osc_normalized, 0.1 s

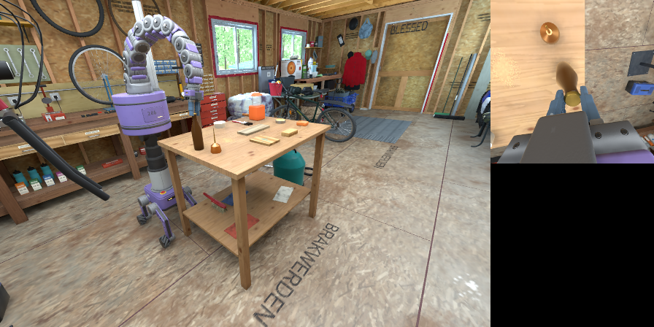R 584 37 1072, 0 -17 -99, 9 -98 17, 30. Base. Camera 1571 -631 1289, -62 66 -42, 75 66 -5

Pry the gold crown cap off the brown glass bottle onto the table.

[-0.003, 0.000, 0.015, 0.017, -0.001, 0.000, 1.00, 0.000, 0.000, 0.000]
